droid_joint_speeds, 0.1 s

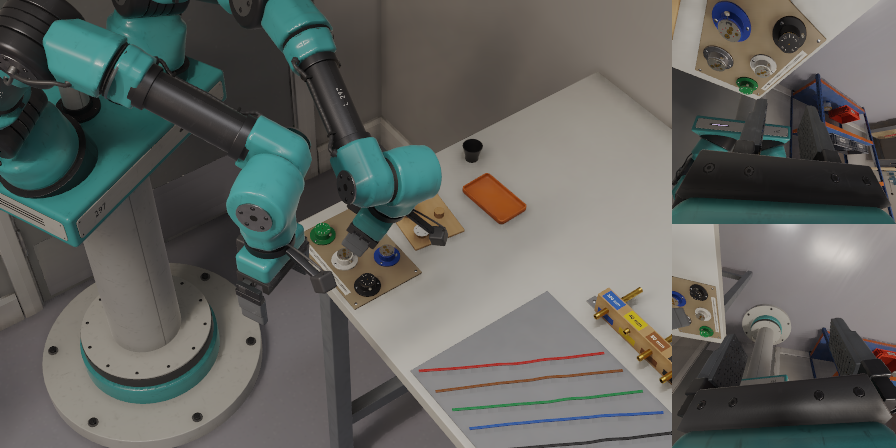R joints -4 33 84 -22 66 13, 675 -320 257, 0 0 -100, 0 -100 0, 94. L joints -27 66 56 -2 87 36, 670 -81 129, -41 -6 -91, 7 -100 4, 37. Camera 1308 -1092 1499, -37 55 -75, 85 53 -3

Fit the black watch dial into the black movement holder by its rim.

[0.00, 0.00, 0.00, 0.00, 0.00, 0.00, 0.00, -0.03, -0.05, -0.05, 0.01, 0.10, 0.02, 0.60]
